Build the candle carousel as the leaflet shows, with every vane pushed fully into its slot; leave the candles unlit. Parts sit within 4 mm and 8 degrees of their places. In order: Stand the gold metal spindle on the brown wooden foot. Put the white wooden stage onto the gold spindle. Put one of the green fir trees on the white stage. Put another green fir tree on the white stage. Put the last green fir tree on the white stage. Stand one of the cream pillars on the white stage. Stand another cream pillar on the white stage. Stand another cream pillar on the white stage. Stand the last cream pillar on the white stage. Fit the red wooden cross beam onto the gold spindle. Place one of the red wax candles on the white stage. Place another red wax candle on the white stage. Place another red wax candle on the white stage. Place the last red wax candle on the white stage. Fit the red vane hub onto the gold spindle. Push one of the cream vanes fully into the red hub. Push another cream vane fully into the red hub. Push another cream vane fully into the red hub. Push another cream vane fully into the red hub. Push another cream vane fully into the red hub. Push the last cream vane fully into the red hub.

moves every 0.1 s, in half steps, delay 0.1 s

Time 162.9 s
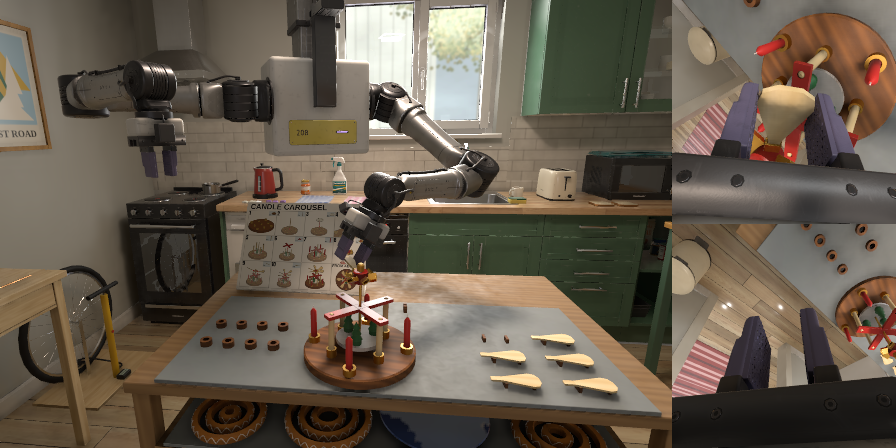C513 R408520449500600500567500574028e343476499 L504572463453587486580549536041e593528516

hold
hold
L500500500
hold
L500500500500500500511
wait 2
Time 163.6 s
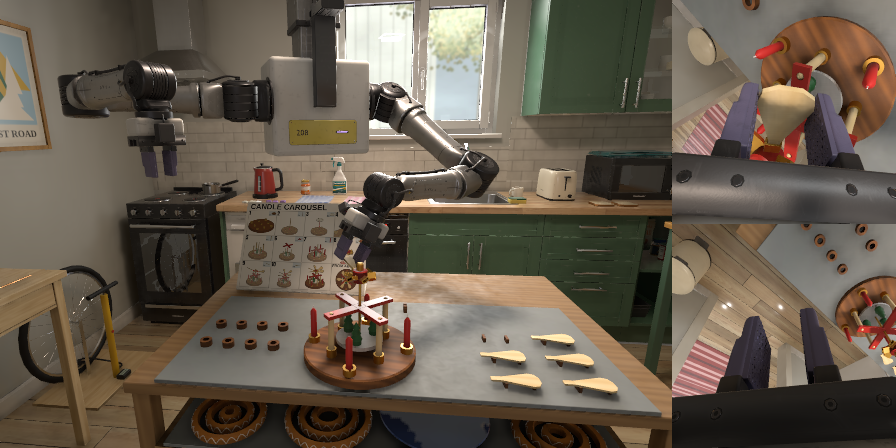C513 R408520449500600500567500574028e343476499 L503572464453587486580549536041e593529516

hold
hold
hold
hold
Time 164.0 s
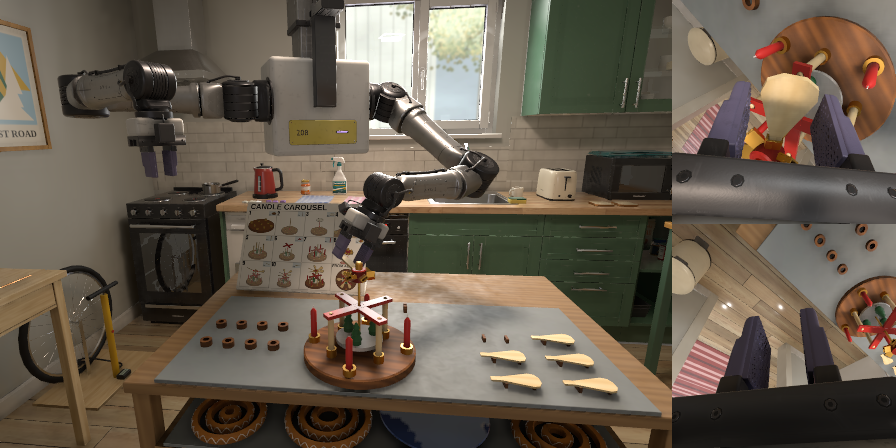C513 R408520449500600500567500574028e343476499 L503572464453587486580549536052e593529516

hold
L510482501
L520462500
L517438503
L507422507
